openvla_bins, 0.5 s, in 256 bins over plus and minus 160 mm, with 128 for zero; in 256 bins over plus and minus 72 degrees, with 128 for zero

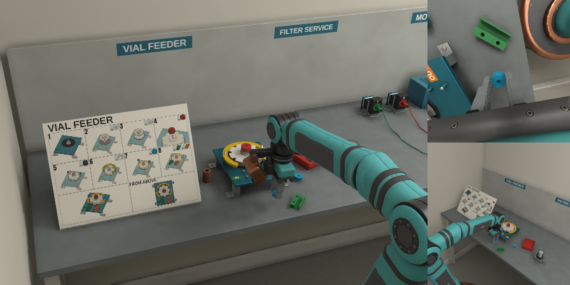R 188 145 1581, -4 83 56, 25 55 -80, 24. Camera 1012, 2 -85 -53

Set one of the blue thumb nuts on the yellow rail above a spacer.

133 46 194 135 110 115 34
